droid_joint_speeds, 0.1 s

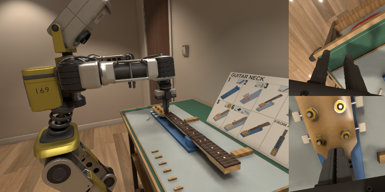R joints 90 14 -102 76 -87 79 -20, 494 -34 77, 0 0 -100, 99 -14 0, 3. L joints 98 67 -95 100 -87 92 -110, 438 346 164, 0 1 -100, 60 -80 0, 25. Torso joints 392. Base. Camera 39 -797 402, 38 89 -26, 91 -41 -8

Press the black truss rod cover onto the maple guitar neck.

[-0.02, 0.00, -0.01, -0.02, -0.01, -0.01, -0.01, 1.00, 0.00, -0.01, 0.00, -0.01, 0.00, 0.00, 0.00, 0.77, -0.001, 0.000, 0.000, 0.00]
